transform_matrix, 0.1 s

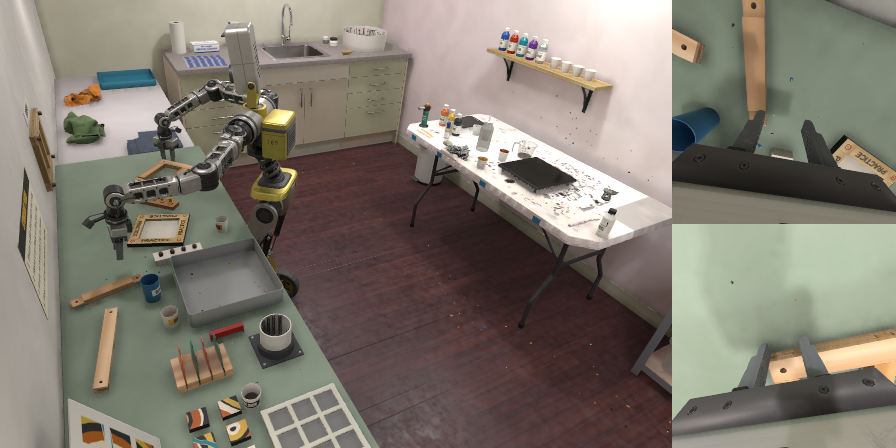R 531 -89 16, 0 0 -100, -99 12 0, 40. L 270 732 109, 10 8 -99, 65 -76 0, 52. Base. Camera -621 1812 1097, 12 -82 -56, -98 -19 6
right matrix: -0.125 -0.992 0.000 0.531 -0.992 0.125 0.003 -0.089 -0.003 0.000 -1.000 0.016; gripper: 0.040
left matrix: 0.749 0.655 0.102 0.270 0.650 -0.756 0.083 0.732 0.131 0.004 -0.991 0.109; gripper: 0.052
base: 0.000 0.000 0.000

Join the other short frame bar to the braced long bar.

right matrix: -0.125 -0.992 0.000 0.531 -0.992 0.125 0.003 -0.089 -0.003 0.001 -1.000 0.016
left matrix: 0.643 0.759 0.096 0.253 0.752 -0.651 0.106 0.770 0.143 0.004 -0.990 0.111
